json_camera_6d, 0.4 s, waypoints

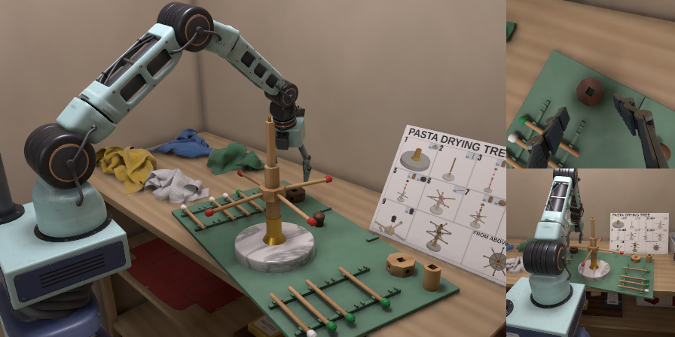R 110 14 1505, 14 76 64, 95 8 -30, 78. Base. Camera 700, -5 -92 -38
{"arm": {"position": [0.110, 0.014, 1.505], "rotation": [0.282, -0.648, 0.708, 0.950, 0.084, -0.302], "gripper": 0.078}, "base": [0.000, 0.000, 0.000]}

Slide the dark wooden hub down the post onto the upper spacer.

{"arm": {"position": [0.125, 0.066, 1.558], "rotation": [0.306, -0.668, 0.678, 0.937, 0.088, -0.337], "gripper": 0.078}, "base": [0.000, 0.000, 0.000]}
